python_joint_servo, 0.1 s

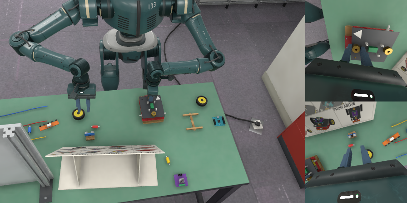R joints 61 63 -62 122 -117 89 60, 444 -272 156, 32 -4 -95, -10 -99 1, 28. L joints 62 25 -80 113 -114 97 166, 354 47 73, 0 0 -100, 99 -15 0, 27. Torso joints 452. Base. Camera 1108 -184 1194, -53 17 -83, 17 98 9
right.servo_j([1.057, 1.098, -1.088, 2.125, -2.039, 1.548, 1.046])
right.gripper.move(0.028)
left.servo_j([1.082, 0.440, -1.404, 1.972, -1.993, 1.688, 2.894])
left.gripper.move(0.027)
torso.move(0.452)
base.move(0.000, 0.000, 0.000)

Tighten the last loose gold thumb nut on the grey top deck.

left.gripper.move(0.002)
